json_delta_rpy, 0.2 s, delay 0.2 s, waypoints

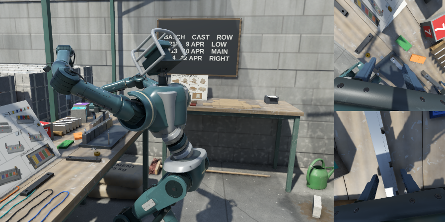R 611 -187 30, 8 -18 -98, -91 -41 0, 54. L 402 267 277, 0 0 -100, 79 -62 0, 64. Base. Camera -571 1148 475, 44 -88 -21, -89 -45 2

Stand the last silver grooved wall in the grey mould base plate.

{"right": {"rotation": {"roll": 0.0, "pitch": 0.2, "yaw": 0.0}, "grip": 0.13}, "left": {"position": {"x": -0.4, "y": 1.0, "z": -0.9}}, "base": {"forward": -0.6, "left": 0.3, "turn_left": 0.0}}
